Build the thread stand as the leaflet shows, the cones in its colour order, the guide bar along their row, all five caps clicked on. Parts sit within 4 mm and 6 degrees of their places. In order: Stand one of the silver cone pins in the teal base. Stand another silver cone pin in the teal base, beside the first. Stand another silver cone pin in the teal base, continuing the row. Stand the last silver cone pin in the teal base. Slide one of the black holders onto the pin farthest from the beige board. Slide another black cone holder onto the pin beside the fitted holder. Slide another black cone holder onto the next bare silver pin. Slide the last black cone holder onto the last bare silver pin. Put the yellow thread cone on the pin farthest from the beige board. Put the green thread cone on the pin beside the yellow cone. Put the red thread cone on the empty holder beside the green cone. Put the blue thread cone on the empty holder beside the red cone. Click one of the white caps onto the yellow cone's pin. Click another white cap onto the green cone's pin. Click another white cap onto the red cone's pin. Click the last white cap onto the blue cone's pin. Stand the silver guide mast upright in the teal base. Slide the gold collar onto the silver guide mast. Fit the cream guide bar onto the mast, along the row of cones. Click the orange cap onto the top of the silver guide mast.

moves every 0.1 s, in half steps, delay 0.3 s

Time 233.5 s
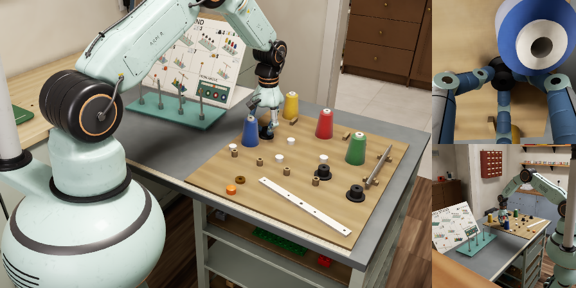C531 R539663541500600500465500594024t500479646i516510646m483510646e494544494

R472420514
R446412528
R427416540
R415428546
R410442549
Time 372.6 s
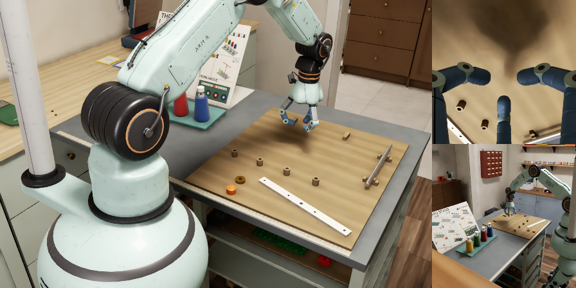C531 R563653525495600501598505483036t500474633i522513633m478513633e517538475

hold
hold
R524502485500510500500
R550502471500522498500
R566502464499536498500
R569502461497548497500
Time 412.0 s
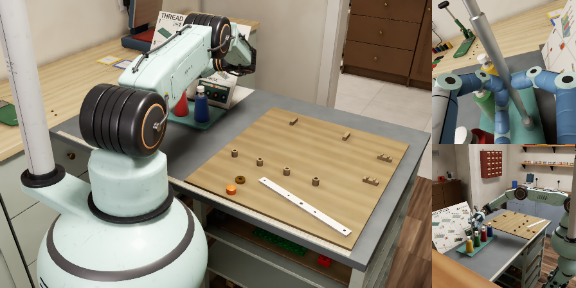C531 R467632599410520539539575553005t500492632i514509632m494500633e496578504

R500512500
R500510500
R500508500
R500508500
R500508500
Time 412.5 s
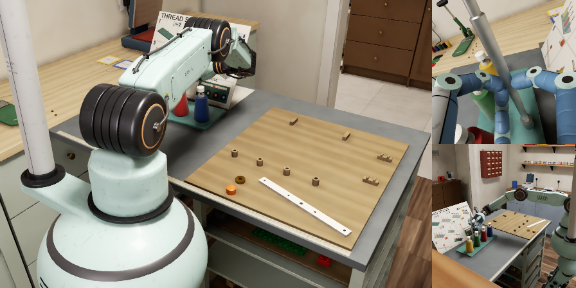C531 R467635599410520539539575553005t500492632i514509632m494500633e496580504

R500506498
R500506498
R500504500
hold
R500500500
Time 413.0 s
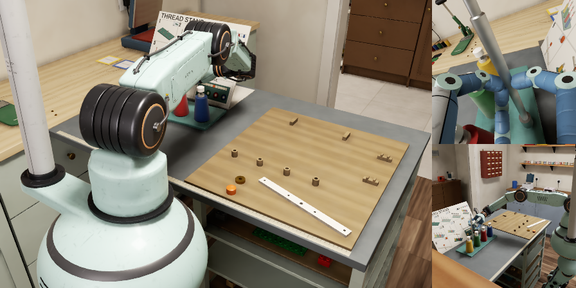C531 R467637599410520539539575553005t500492632i514509632m494500633e496582504

hold
hold
R499500498t500509493i486492491m514494488
Rt500503498i495497498m505498497
R499500498t500499500i501500500m499500500
R503498495t500497500i503501500m498501500
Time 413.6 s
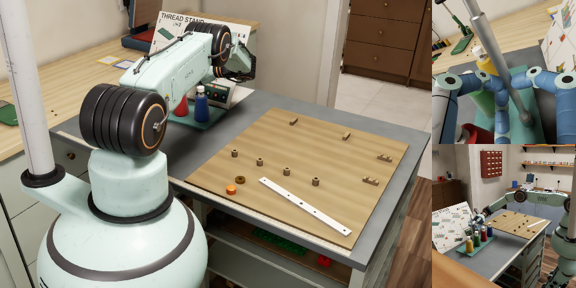C531 R467638599410520539539575553005t500492632i514509632m494500633e496583504

R526494484501500496500t500495499i504502499m496502499
R554488470497500493500t500485501i515508501m484511499
R578478451495498488500t500481501i514507503m482513499
R589474435494498484500i508504500m486511500
R593472421491498479500i500500499
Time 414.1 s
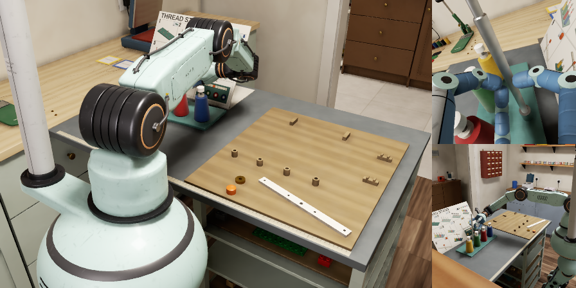C531 R471637596410521539541574553013t500487632i518511632m490502633e497580504

R584474413488496474500
R576482407487496470500t500500499i498499499
R564494402487496470500
R548504392487496470500
R534508383485496468500
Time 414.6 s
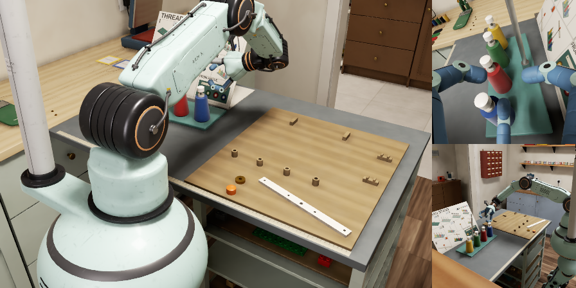C531 R494631577416540536554570547045t500470633i527516633m474515633e508560494

R534506381487496468500
R543502381487496470500
R552500385488496474500
R556498392489496479500
R552498412492498484500
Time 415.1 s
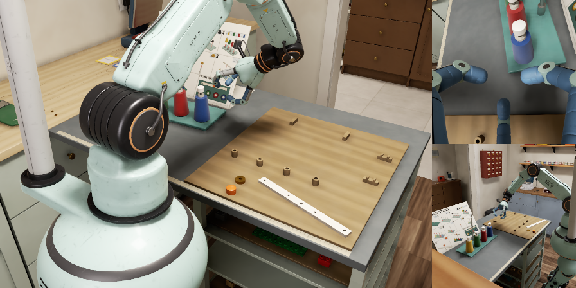C531 R507633546430565530571557541044t500470633i526515632m474515633e510536479

R543498432494498490500
R525500463495498495500
R509500488
hold
hold
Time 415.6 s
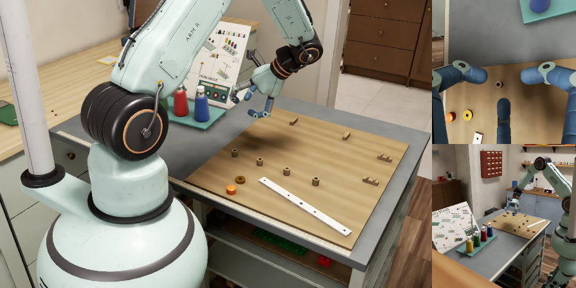C531 R520633522440577524578549538044t500470633i526515632m474515633e511524466

hold
B500502500
B500506500
B500511500
B500515500
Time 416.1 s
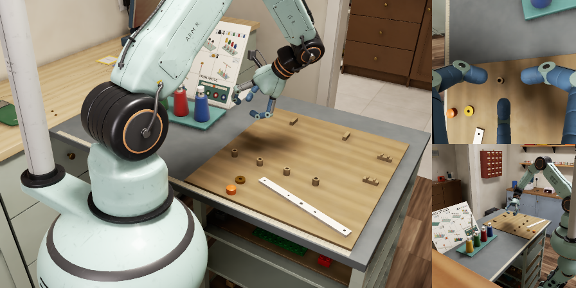C531 R521633521441577523579549538044t500470633i526515632m474515633e511524465

B500519500
B501522500
B501526500
B500529500
B500531500
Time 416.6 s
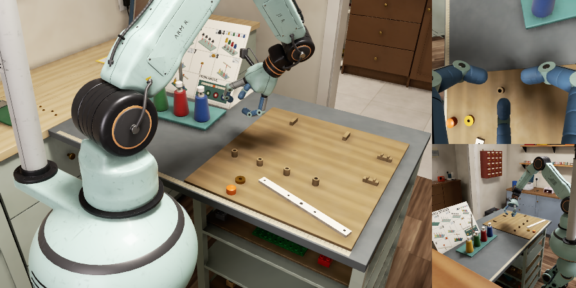C531 R514633525441577523579549538044t500470633i526515632m474515633e506524469

B501533500
B501535500
B500536500
B500537500
B501537500
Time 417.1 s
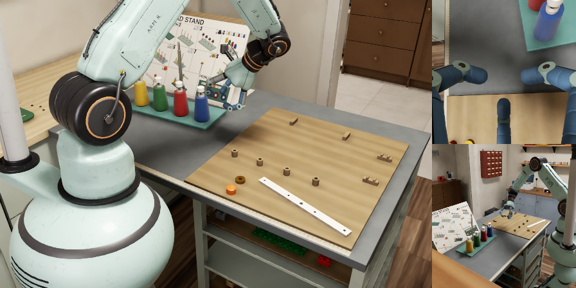C531 R500633535441577523579549538044t500470633i526515632m474515633e493524478

B501536500
B501536500
B500535500
B500533500
B500530500
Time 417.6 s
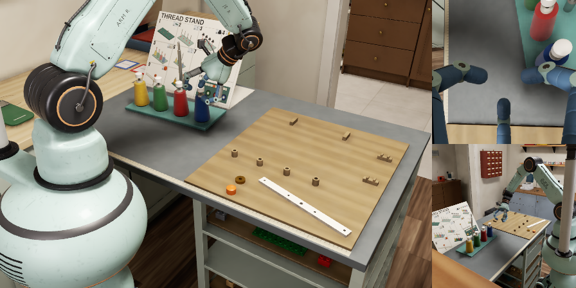C531 R484633547441577523579549538044t500470633i526515632m474515633e476524490

B501528500
B501525500
B500521500
B500518500
B500514500
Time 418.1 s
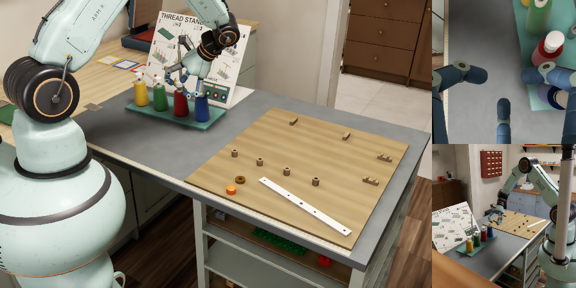C531 R469633557441577523579549538044t500470633i526515632m474515633e461524500

B500509500
B500505500
hold
hold
hold
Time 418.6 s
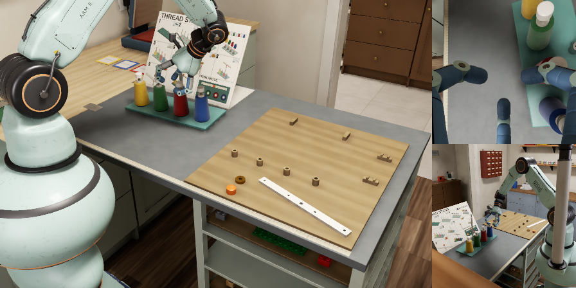C531 R463633561441577523579548538044t500470633i526515632m474515633e454524505

hold
hold
R516506475499500498500
R535512447497500495500
R551520422496500489500
R563526406494498482500
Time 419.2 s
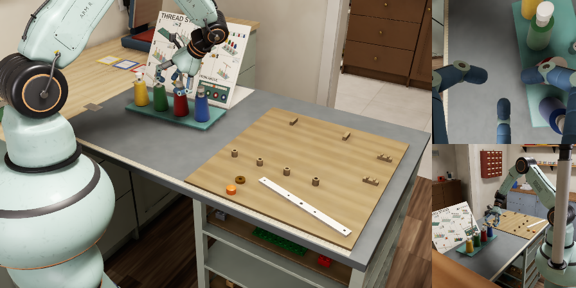C531 R463633561441577523579549538044t500470633i526515632m474515633e453524505

R565530400491498477500
R567532399488498472500
R567534399487498470500
R565536398487498470500
R565536400487498468500
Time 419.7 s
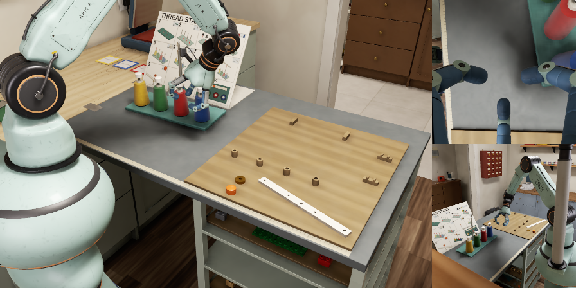C531 R477639539451585519584540537044t500470633i526515632m474515633e458522496

R565538400487498466500
R565540400487496468500
R565542400488496471500
R564546404490498473500
R563548408491500477500
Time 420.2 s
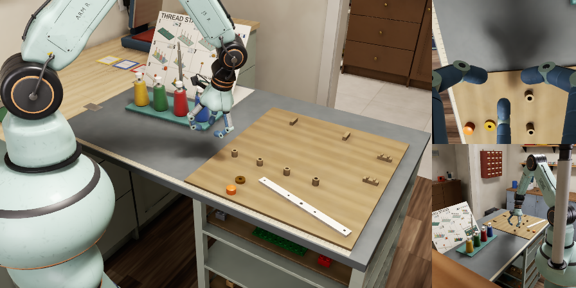C531 R498651508479598508592516535044t500470633i526515632m474515633e463520485

R551548426492500484500
R533542448495500488500
R519526474
hold
hold
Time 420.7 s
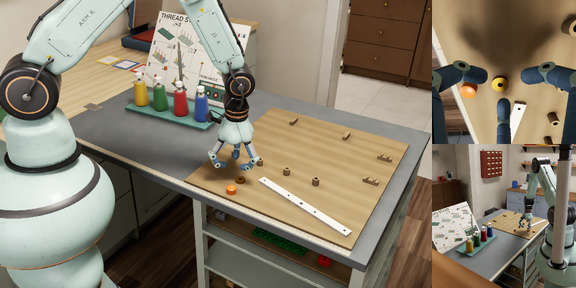C531 R513662486497600501594502535044t500470633i526515632m474515633e471525478

hold
R500512498t500506500i496497500m505498500
R502524499
R502524499t500505500i496497500m505498500
R500518500t500503500i496498500m504497500
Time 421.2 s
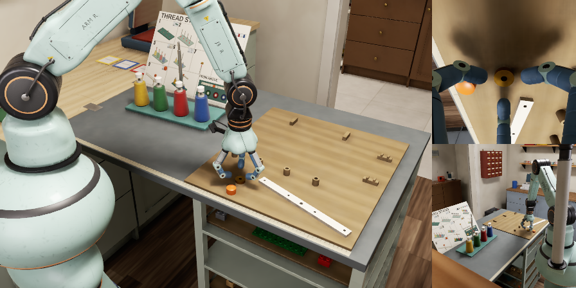C531 R516666483500600500594500535044t500470633i526515632m474515633e473528477

R500508500t500503500i496498500m504497500
R500504500i496498500m504497500
Rt500503500i496498500m505497500
Rt500503500i496498500m505497500
Rt500504500i496498500m502499500
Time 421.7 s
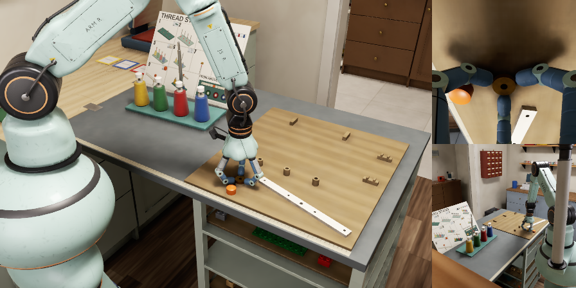C531 R516670483500600500594500535030t500477633i520512632m480511633e476531477

Rt500500499i498499499m503499498
Rt500503497i494497496m506496495
Rt500505496i492495494m509494493
Rt500504498i494496496m507496496
hold
R500496502
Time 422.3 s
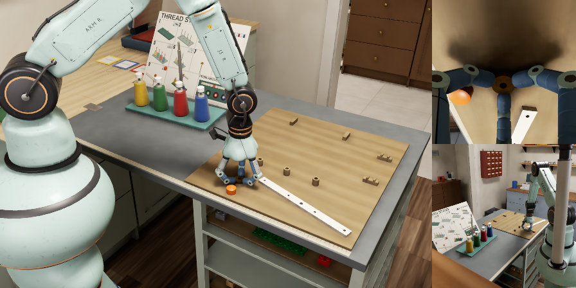C531 R516671483500600500594500535022t500480632i516510632m485509632e476531477

R494478517500498500500
R485456538m506496496
R472440565500496500500
R464432590500494500500
R459430601500492500500t500504497
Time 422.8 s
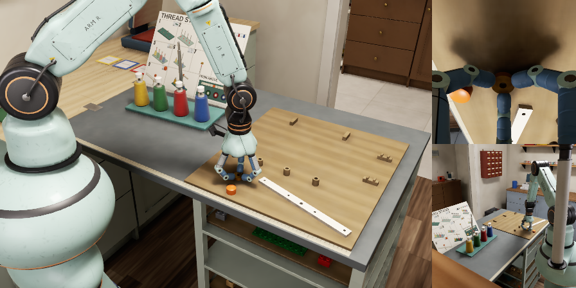C531 R515667485500600500593500536022t500480632i516509632m485509632e475530478

R459434605500492500500t500505497i493496495m507495495
R459436605500490502500t500506497i492495495m508495495
R460438606501488502500i491495494m508495494
R458438607501488502500
R459440605502488500500t500506496
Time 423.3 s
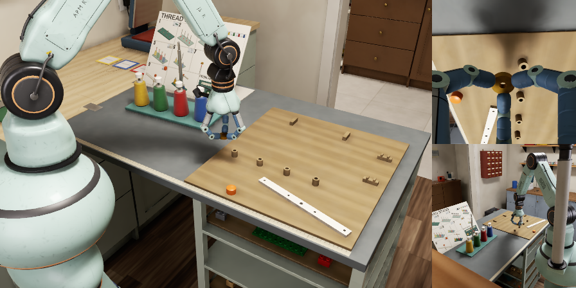C531 R505649511501600499591500542022t500480632i516509632m485509632e459518488

R458442607502488500500
R458442607500488502500
R458442609500488502500
R458444609502488500500
R457446611502488500500
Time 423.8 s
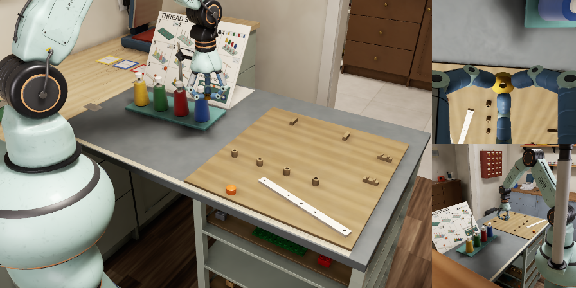C531 R493632540501600499586500552021t500480632i516509632m485509632e445513496

R458448609501488502500
R457450611501490502500
R457452613502490500500
R455458613500492500500
R458466609500494500500
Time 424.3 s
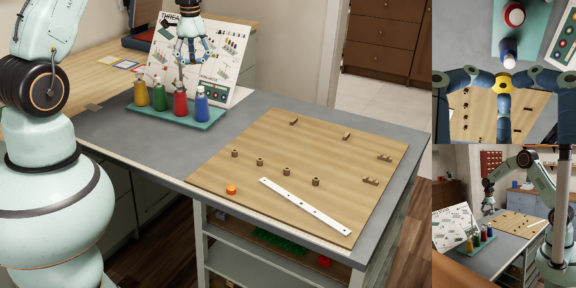C531 R481617570500600499579500561021t500480632i516509632m485509632e437514505

R464484590502494500500
R474504566
R486508534
R498502510t500503498i494496496m505495496
hold
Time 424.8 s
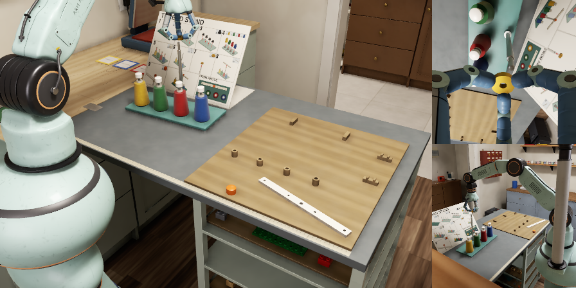C531 R469608598500600499575500566021t500480632i516509632m485509632e434525520

hold
Rt500504498m505496497
Ri495497497
R500502500
R498506500
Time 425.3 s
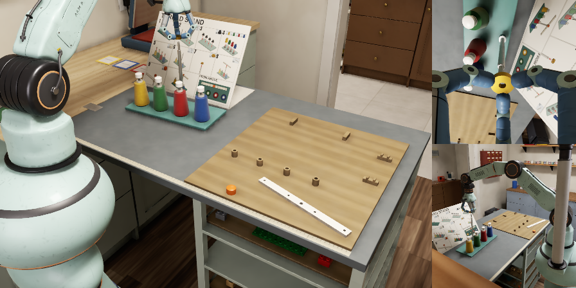C531 R468609600500600500575500566022t500479632i516509632m485508632e434528523

R498508500
R498506500
R499506498
R499508498
R499508498
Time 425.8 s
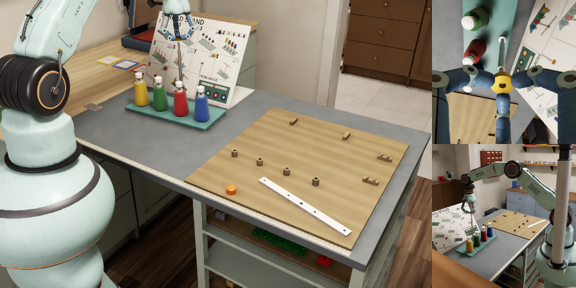C531 R468610600500600500575500566022t500479632i516509632m485508632e434528523

R500506498
R502504500
R504504499
R504506499t500505498i495496496m506496496
R504508499i494495496m507496496
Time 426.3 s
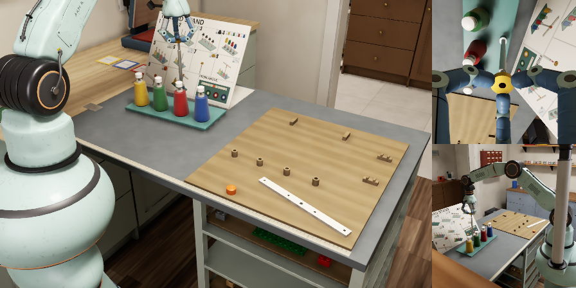C531 R468612600500600500575500566022t500479632i516509632m484508632e434528523

R500500500t500507497i492495495m508495495
hold
hold
hold
hold
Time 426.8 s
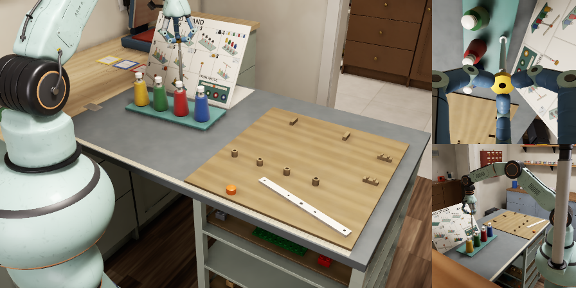C531 R468612600500600500575500566022t500479632i516508632m485508632e434528523

hold
Rt500505498i493495496m506495496
R500500502500500502500t500504498i495496497m504496497
R500502502
R500502500500500502500
Rt500505497i494496496m506496496
R500504498t500506497i493495495m507495496
R502504500t500507496i492495494m508494495
hold
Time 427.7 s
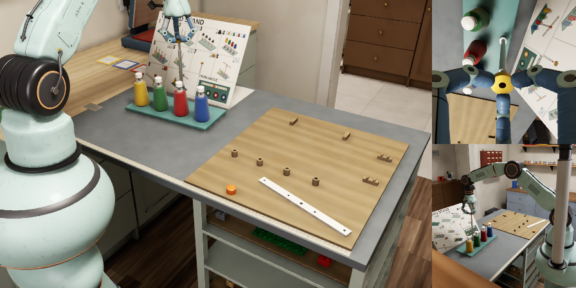C531 R468612600499600500575501566022t500479632i516508632m485508632e434529524

R500506502
hold
R498506501
R498506500
hold
R500510498
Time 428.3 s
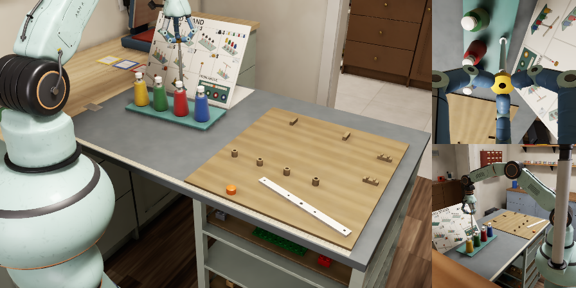C531 R468612600499600500575501566022t500479632i517508631m485508632e434529524

R502514500
R502516500
R500500502
Rt500506498i492495496m506495497
R500500500
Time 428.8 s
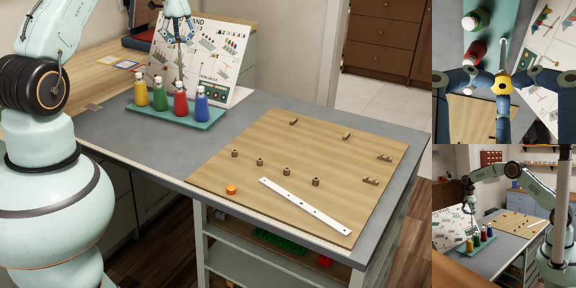C531 R468612600499600500575501566022t500479631i517508631m484508632e434529524

hold
hold
hold
Ri494496496m505495497
R500502500501500504500t500505497i496497497m503496498
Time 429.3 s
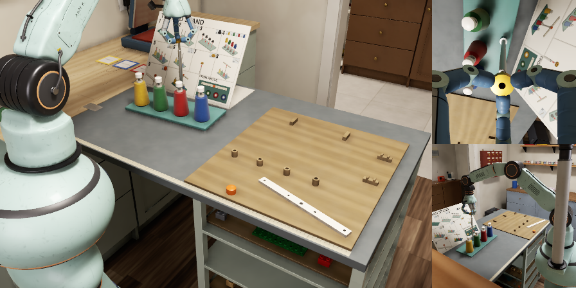C531 R468612600499600500575501566021t500479632i516508631m485507631e434529524

R502502500503500507500
R502502500502500509500i495496496m504496497
R500502502504500509500t500506497i494496496m506496497
R500504502504500509500t500507496i493495495m507495496
R502504500504500511500
hold
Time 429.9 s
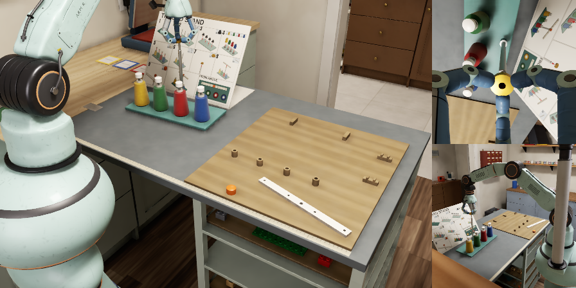C531 R468612600494600501575504566021t500479632i516508631m484507632e436529523

hold
R500506502
hold
R498506501
hold
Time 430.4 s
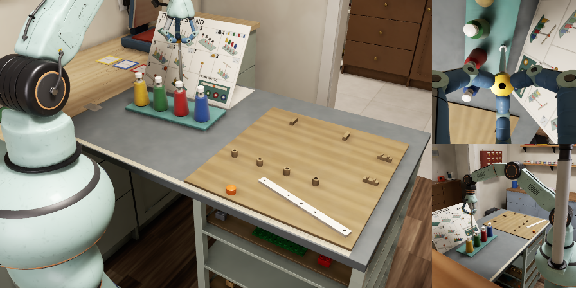C531 R468612600488599503574507567021t500479631i516508631m485507631e438530523

R498508500
R499508498
R500508498
R502508500
R501510502m505495498
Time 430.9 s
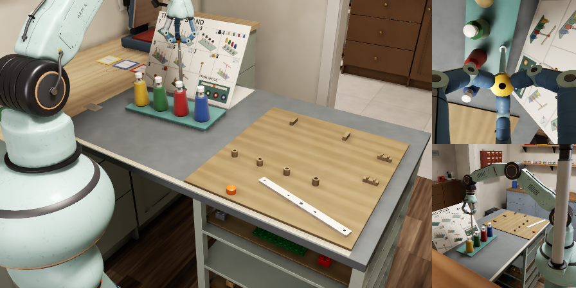C531 R468612600488599503574507567021t500479631i516508631m485507631e438530523

R499514504
R500518502
R502500500
R500498502
R500502502
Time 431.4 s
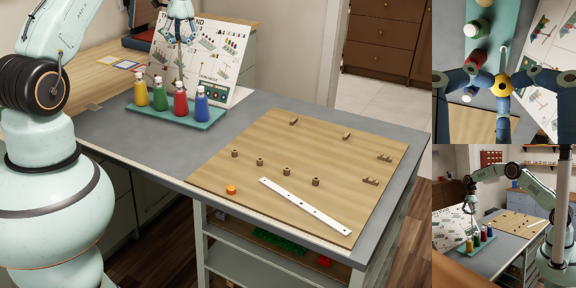C531 R468612600488599503574507567021t500479631i516508631m485507630e438530523

hold
hold
hold
R500500502500500502500t500506497i496497498m504497498
R500498502499500506500t500505497m503497498
R500498500496500509500
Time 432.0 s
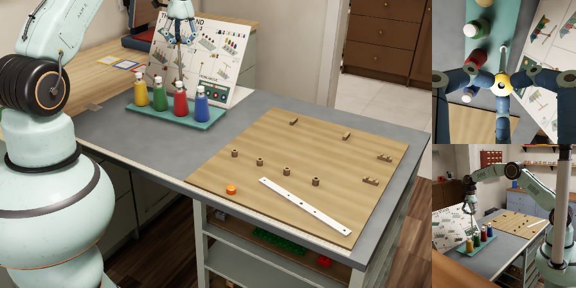C531 R468613600488599503574507567021t500479632i516508631m484507632e438530523

R500498500496500509500
R500498502496500509500
R500498502495500511500
R502498500497500512500
R502500500
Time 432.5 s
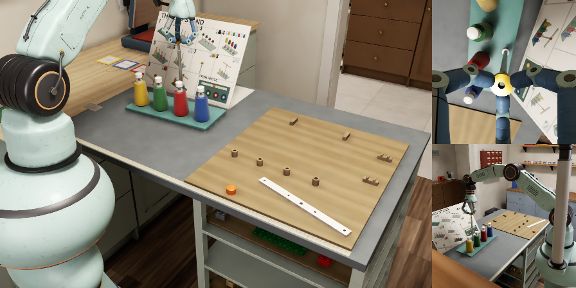C531 R468612600482598501574513566021t500479632i516508631m484507632e439533525

R498500501500500502500
R496502499
hold
R502502499
hold
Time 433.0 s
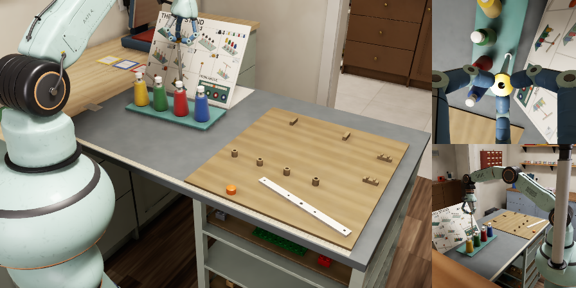C531 R468612601475597499573519566021t500479632i516508631m484507632e442537526

R502504500
hold
R500504502t500506496i495497497m505496497
R500506502t500507496i494497497m506495497
R500508502i493496496m507494496
